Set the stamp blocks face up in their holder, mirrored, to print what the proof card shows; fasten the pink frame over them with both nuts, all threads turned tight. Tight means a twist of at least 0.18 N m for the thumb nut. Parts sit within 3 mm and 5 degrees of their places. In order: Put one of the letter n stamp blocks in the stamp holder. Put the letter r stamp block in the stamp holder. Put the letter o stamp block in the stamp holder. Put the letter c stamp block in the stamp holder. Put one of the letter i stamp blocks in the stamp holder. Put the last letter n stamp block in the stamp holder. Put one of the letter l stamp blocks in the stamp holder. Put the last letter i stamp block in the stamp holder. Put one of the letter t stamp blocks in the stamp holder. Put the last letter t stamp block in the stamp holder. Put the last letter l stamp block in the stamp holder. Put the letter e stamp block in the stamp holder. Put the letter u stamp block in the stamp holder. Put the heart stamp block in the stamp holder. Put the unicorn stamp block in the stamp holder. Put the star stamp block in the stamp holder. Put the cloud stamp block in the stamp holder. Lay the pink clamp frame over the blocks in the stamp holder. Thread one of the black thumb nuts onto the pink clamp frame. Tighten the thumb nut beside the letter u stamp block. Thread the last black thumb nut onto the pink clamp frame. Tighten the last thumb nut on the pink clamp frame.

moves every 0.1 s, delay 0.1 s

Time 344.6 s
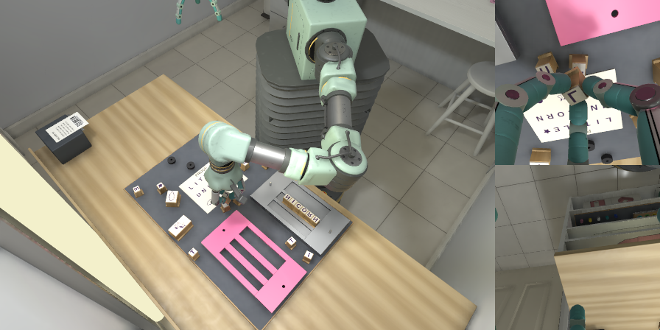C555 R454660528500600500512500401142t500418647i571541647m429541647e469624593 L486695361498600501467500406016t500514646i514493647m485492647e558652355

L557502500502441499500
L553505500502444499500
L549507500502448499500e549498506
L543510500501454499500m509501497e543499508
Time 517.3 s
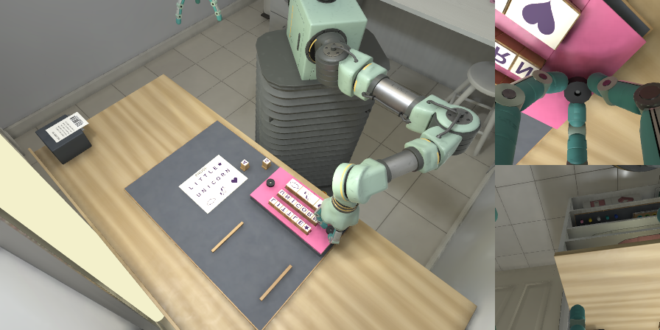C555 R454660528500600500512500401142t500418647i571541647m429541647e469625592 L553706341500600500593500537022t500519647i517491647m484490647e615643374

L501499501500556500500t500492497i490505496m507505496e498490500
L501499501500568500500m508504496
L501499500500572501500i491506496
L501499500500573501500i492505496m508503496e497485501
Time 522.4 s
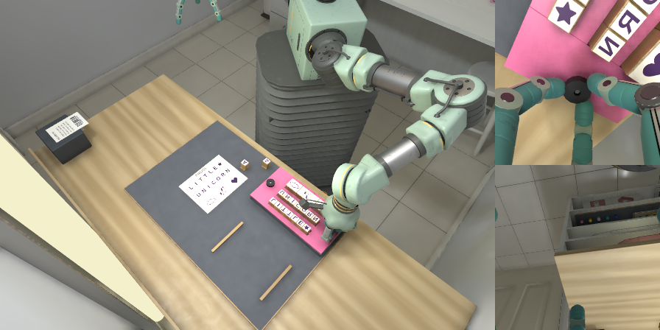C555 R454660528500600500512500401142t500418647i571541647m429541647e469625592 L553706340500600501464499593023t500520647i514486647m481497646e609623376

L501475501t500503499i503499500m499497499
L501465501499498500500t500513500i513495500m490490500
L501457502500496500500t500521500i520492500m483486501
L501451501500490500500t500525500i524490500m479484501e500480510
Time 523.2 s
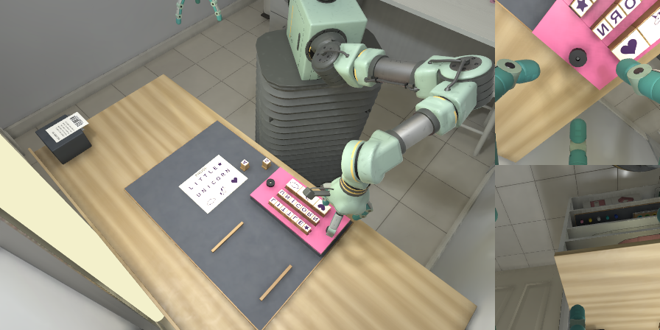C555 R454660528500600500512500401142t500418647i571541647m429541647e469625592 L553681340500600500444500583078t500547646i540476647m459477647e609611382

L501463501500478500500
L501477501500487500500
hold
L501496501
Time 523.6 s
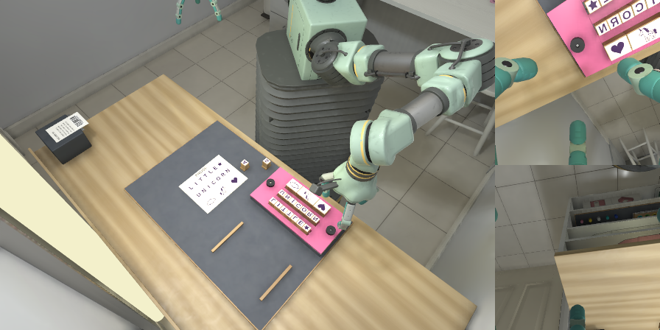C555 R454660528500600500512500401142t500418647i571541647m429541647e469625592 L553670340500600500426500568080t500548646i541476647m458476647e608606384

hold
hold
hold
hold
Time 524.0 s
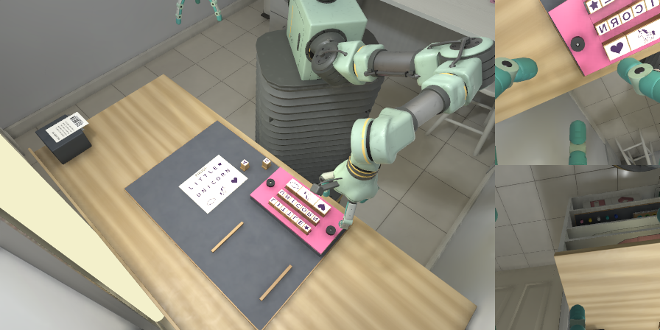C555 R454660528500600500512500401142t500418647i571541647m429541647e469625592 L553670340500600500426500567080t500548646i541476647m458476647e608606385

hold
hold
hold
hold
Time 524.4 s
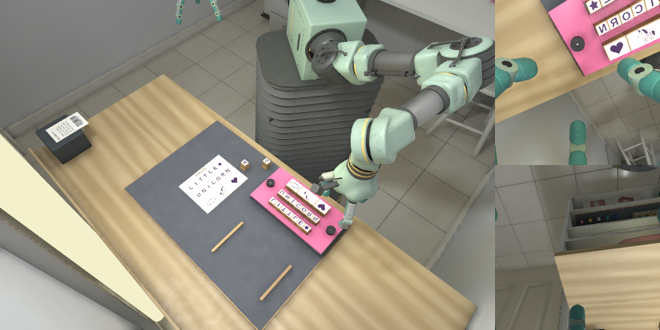C555 R454660528500600500512500401142t500418647i571541647m429541647e469625592 L553670340500600500426500567080t500548646i541476647m458476647e608606385

done
